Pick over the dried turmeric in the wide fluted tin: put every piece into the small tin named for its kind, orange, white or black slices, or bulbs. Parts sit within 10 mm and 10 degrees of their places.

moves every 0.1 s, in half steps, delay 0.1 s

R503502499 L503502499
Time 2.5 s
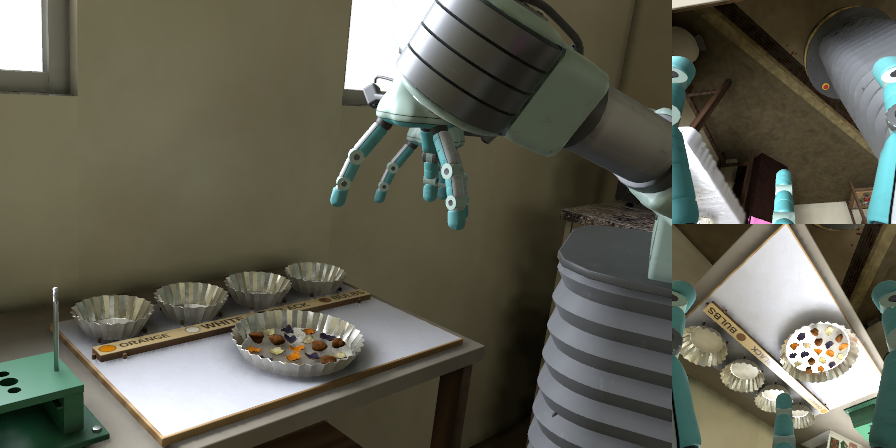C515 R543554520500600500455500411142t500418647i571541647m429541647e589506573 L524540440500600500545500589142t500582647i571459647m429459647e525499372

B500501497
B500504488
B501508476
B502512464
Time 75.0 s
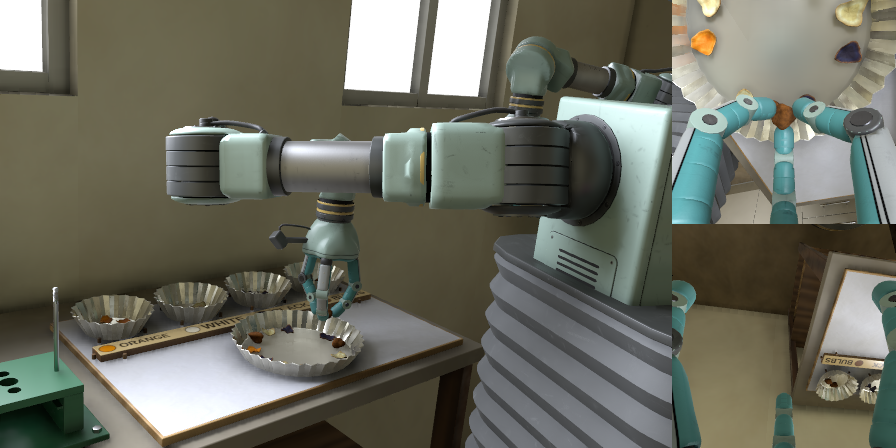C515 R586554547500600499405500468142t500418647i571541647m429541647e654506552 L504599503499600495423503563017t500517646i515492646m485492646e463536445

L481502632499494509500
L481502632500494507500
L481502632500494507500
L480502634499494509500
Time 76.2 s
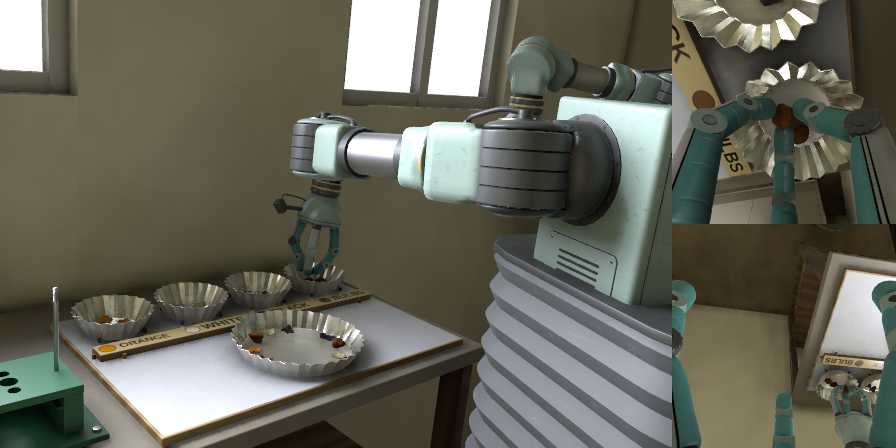C515 R586554547500600499405500468142t500418647i571541647m429541647e654506552 L495604566487599490417495555017t500517646i515492646m485492646e497535500

L497542505502498504500
L499524497
hold
hold
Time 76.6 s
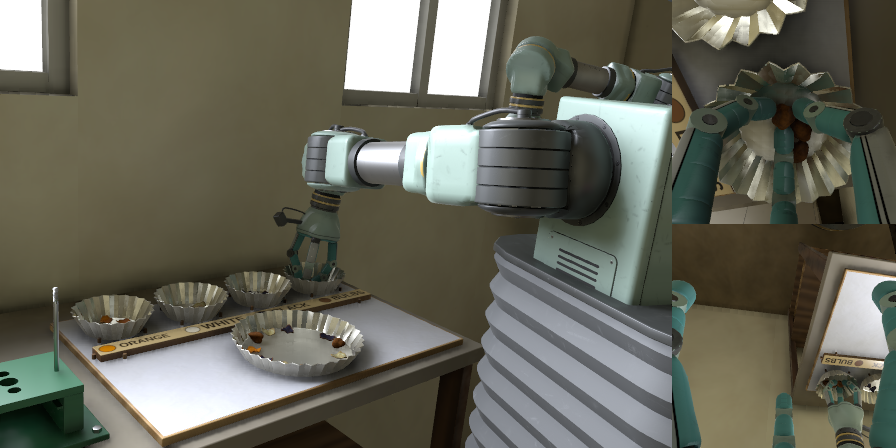C515 R586554547500600499405500468142t500418647i571541647m429541647e654506552 L494611568485598491416493554017t500517646i515492646m485491646e503540504

hold
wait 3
L501500494
Lt500494497i493503497m505504498
hold
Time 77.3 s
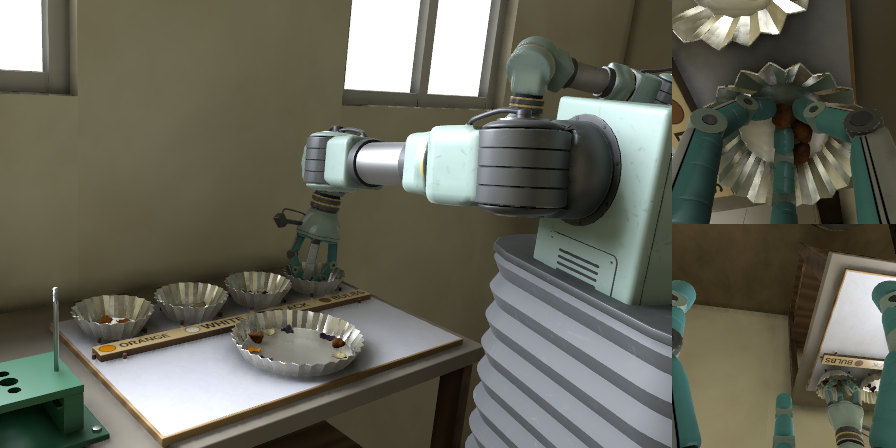C515 R586554547500600499405500468142t500418647i571541647m429541647e654506552 L494611568485598491416492554017t500517646i515492646m485491646e502540503

hold
Lt500497498i496503498m504503498
L502500497t500499500i500501500m501500500
L502494497t500501500i501500500m499499500
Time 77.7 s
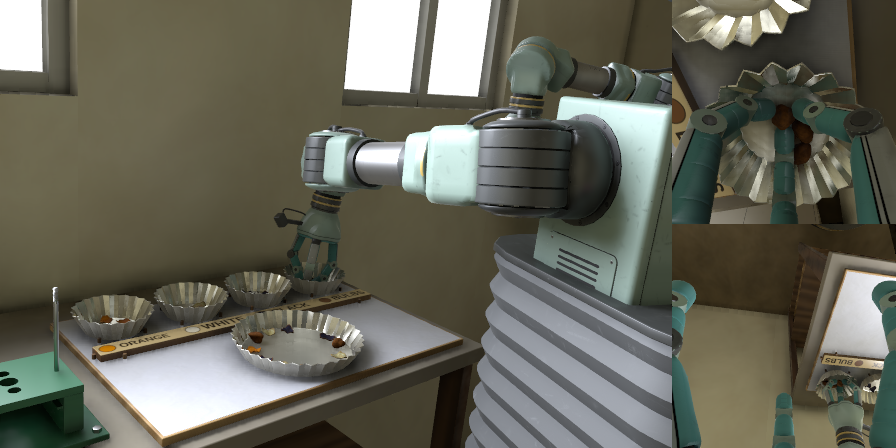C515 R586554547500600499405500468142t500418647i571541647m429541647e654506552 L494611568485598491416492554018t500516646i514491646m485492646e502540503

L502486497t500503500i502499500m498499500
L500474496
L499466490500502500500
L499452469499508497500i501499500
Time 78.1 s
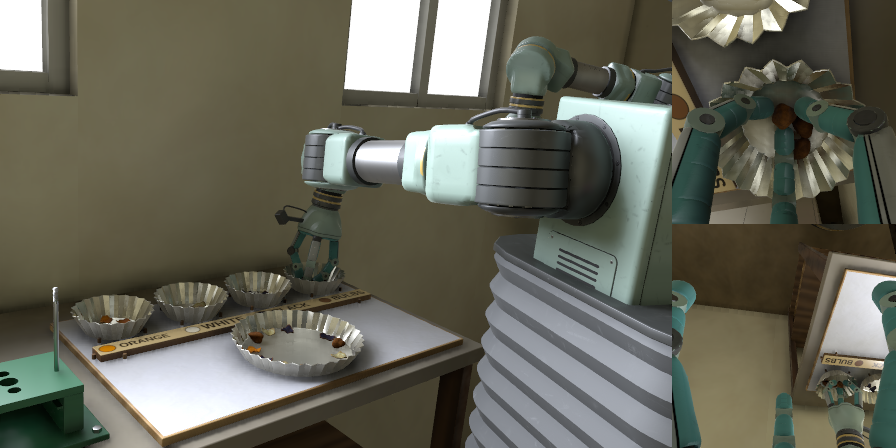C515 R586554547500600499405500468142t500418647i571541647m429541647e654506552 L495609568485598491416492554022t500519646i516491646m483491647e502539503

L501446443499516495500t500501500i501499500m499499500
L501454406498522492500i501499500
L503472379499524490500
L504490361499524490500
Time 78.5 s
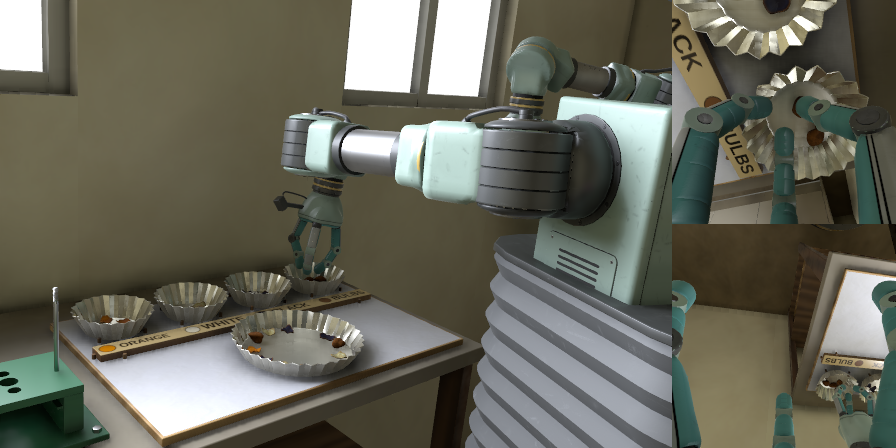C515 R586554547500600499405500468142t500418647i571541647m429541647e654506552 L495600561486599492421494560024t500520646i517490646m482490647e491533496

L505498355499524490500
L507500352499526490500
L506502351498526492500
L506502351498526492500
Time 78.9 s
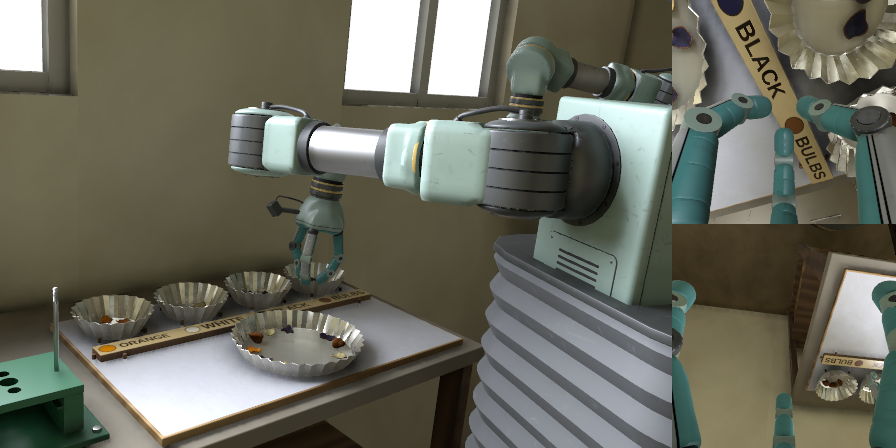C515 R586554547500600499405500468142t500418647i571541647m429541647e654506552 L496599538490599493430498571025t500520646i518490646m482490647e475532476

L505504352498524492500
L505504352499526490500
L505502352499526490500
L505502352499526490500
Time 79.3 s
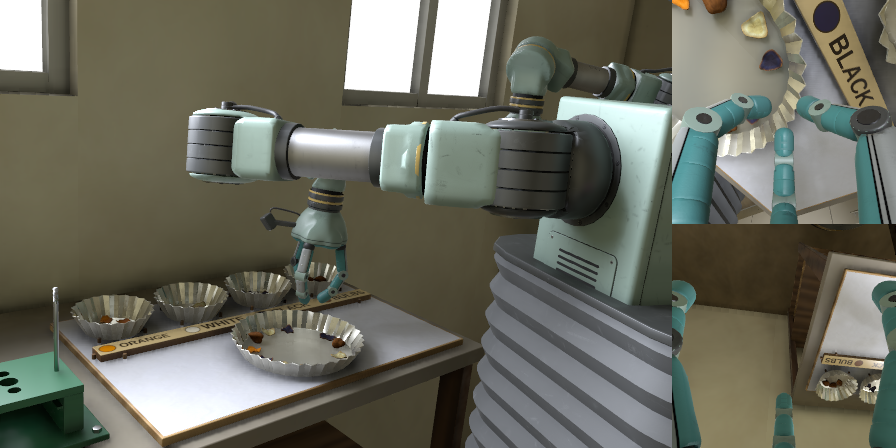C515 R586554547500600499405500468142t500418647i571541647m429541647e654506552 L497599513493600494441501581025t500520646i518490646m482490647e465532456

L505502355501526491500
L505502369500524493500
L502502388500524493500
L503502416500526493500
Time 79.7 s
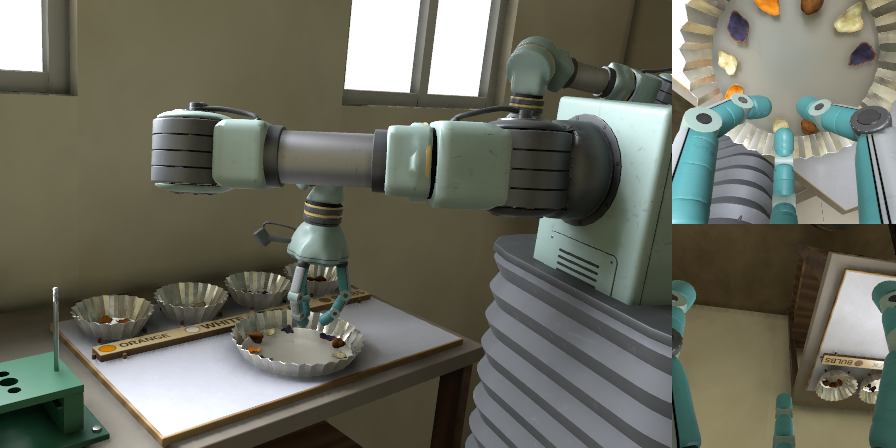C515 R586554547500600499405500468142t500418647i571541647m429541647e654506552 L498599489497600495454503589025t500520646i518490646m482490647e461531433

L502502441501524491500
L499502465501518494500
hold
hold
